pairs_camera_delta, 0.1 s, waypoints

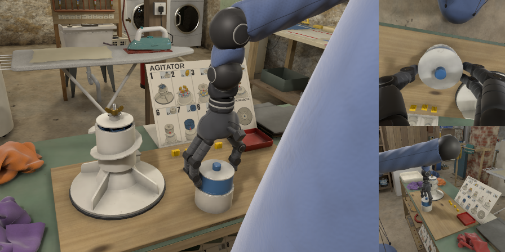R 63 117 826, -6 89 45, -86 18 -47, 97, tips 0 -65 176, 15 56 178, -15 53 178. Camera 576, 5 -89 -44

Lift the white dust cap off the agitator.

position x=-2 y=-52 z=-26 rotation rx=+0.1 ry=+0.3 rz=-0.4 grip=+19 thumb thumb_x=+0 thumb_y=-6 thumb_z=+0 index index_x=+0 index_y=+11 index_z=+0 middle middle_x=+0 middle_y=+15 middle_z=+0
